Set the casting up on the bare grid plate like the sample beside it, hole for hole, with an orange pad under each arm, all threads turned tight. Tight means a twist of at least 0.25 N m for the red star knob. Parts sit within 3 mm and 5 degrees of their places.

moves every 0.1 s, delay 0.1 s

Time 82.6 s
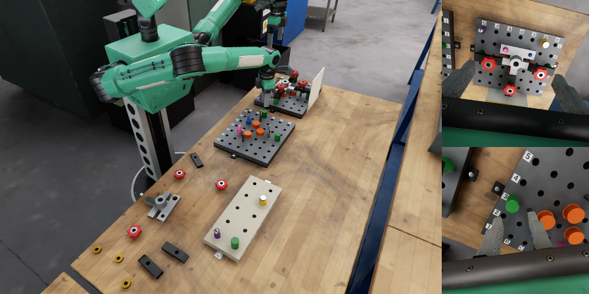C542 R547674516500600500513500401036e473597463 L563636580498600500551501586110e527594665

R489490453
R488496447500500500506
R487498446
R487499446
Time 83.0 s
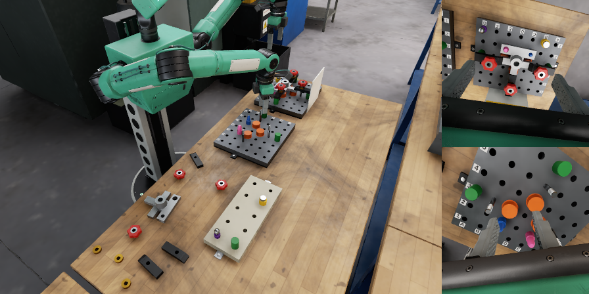C542 R542672494501600500513500401048e463595447 L563636580498600500551501586110e527594665

R487499446
R487500445e478502471
R487500446e477502473
R487499446500500500503e478504474
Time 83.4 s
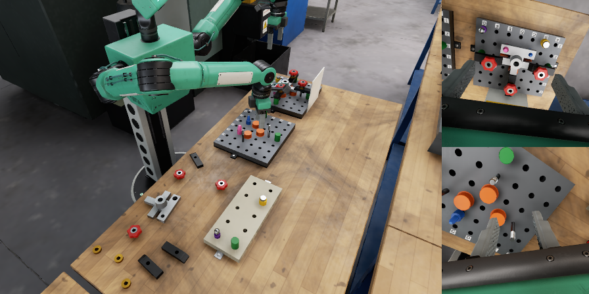C542 R536672470501600500513500401048e452595434 L563636580498600500551501586110e527595665

R487499446e479506476
R487499446e479507478
R487499446e480507480
R487499446
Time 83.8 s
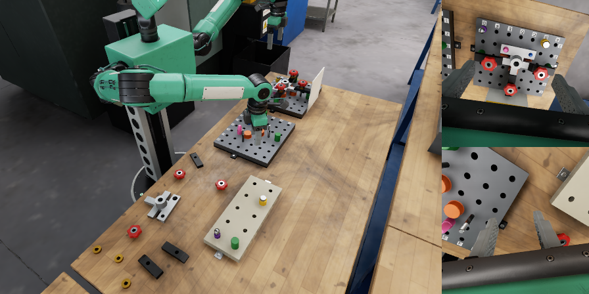C542 R530672446500600500513500401051e441598423 L563636580498600500551501586110e527595665

R487499446
R488499446
R488499446
R487500446
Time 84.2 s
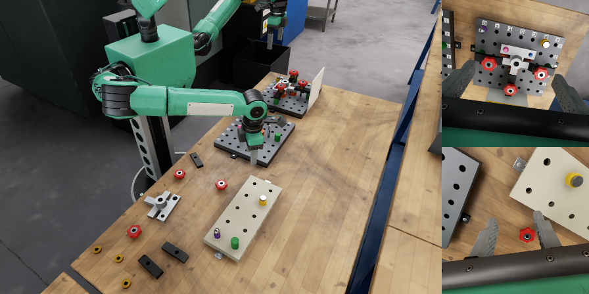C542 R524672422500600500513500401051e432602416 L563636580498600500551501586110e527595665

R487500446e490507491
R487499446
R487498446
R487500446
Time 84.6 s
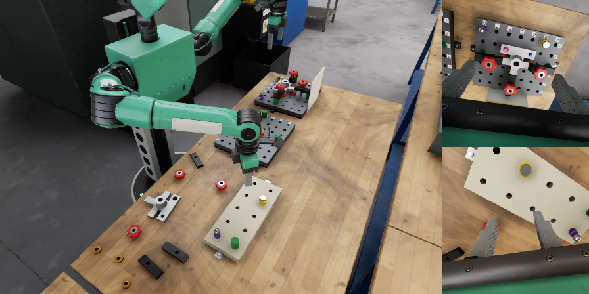C542 R518672398500600500513500401051e426605412 L563636580498600500551501586110e527595665

R488501446
R488503447
R487507447
R488514451
